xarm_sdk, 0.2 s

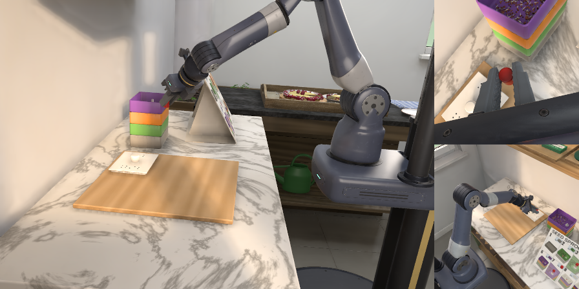R 642 -43 188, 55 -46 -70, -64 -77 0, 17. Base. Camera 441 1132 466, 3 -95 -33, -100 -5 7
arm.set_servo_cartesian([642.3, -42.8, 188.3, 179.9, -45.8, -39.7])
arm.set_gripper_position(130)
base.move(0.0, 0.0, 0.0)

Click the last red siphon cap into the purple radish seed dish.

arm.set_servo_cartesian([670.8, -89.0, 199.5, 180.2, -46.2, -44.4])
arm.set_gripper_position(0)
base.move(0.0, 0.1, 0.0)
